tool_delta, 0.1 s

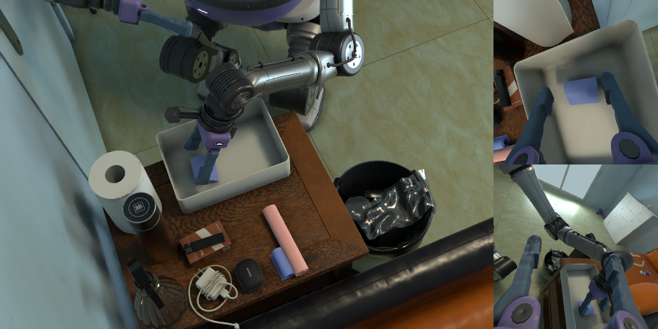R -189 870 806, 95 31 -6, 2 -24 -97, 100. L -198 1100 609, -41 88 -23, -30 11 95, 76. Camera 1157, -8 88 48, 100 9 0

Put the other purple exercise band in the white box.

R500500500 L500476460500504497504
